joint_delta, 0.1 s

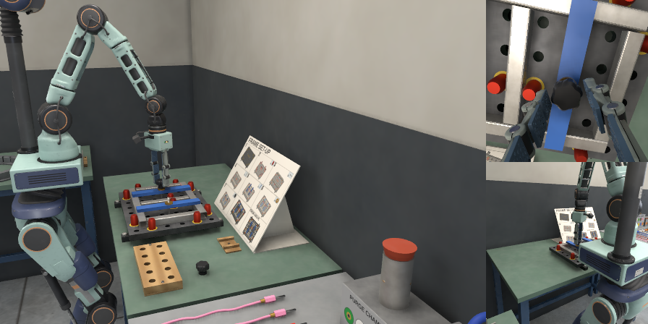R joints -7 21 -20 132 14 28 129, 374 -68 918, 0 -1 -100, -45 89 -1, 45. Torso joints 390. Base. Camera 144 -1626 1454, 32 90 -29, 94 -34 -1

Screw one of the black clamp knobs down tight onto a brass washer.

R563492569502451493264500 B500500500
